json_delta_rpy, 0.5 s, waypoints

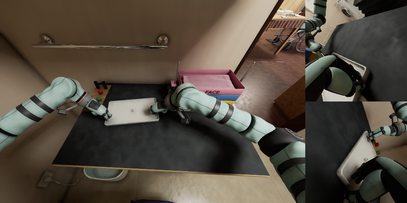R 554 2 25, 37 0 -93, -3 100 -1, 26, tips 13 20 105, 17 59 105, 3 58 105. L 513 251 18, 11 -3 -99, 23 97 0, 0, tips 15 -34 104, 18 -45 105, 4 -41 104. Base. Head 3 32. Camera 232 6 471, 66 4 -75, 5 -100 -1

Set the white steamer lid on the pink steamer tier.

{"right": {"position": {"x": -6.8, "y": -1.2, "z": -4.8}, "rotation": {"roll": -0.2, "pitch": 1.0, "yaw": -0.5}, "thumb": {"thumb_x": 0.1, "thumb_y": -0.1, "thumb_z": 0.0}, "index": {"index_x": 0.0, "index_y": 0.1, "index_z": 0.0}, "middle": {"middle_x": 0.0, "middle_y": 0.1, "middle_z": 0.0}}, "left": {"position": {"x": -0.1, "y": 0.0, "z": 0.2}, "rotation": {"roll": 0.5, "pitch": 0.1, "yaw": 1.5}, "thumb": {"thumb_x": -2.6, "thumb_y": -31.1, "thumb_z": -18.1}, "index": {"index_x": -2.2, "index_y": 22.1, "index_z": -13.1}, "middle": {"middle_x": 0.4, "middle_y": 6.9, "middle_z": -3.9}}, "base": {"forward": 0.0, "left": 0.2, "turn_left": 0.0}, "head": {"pan": 0.0, "tilt": -0.1}}
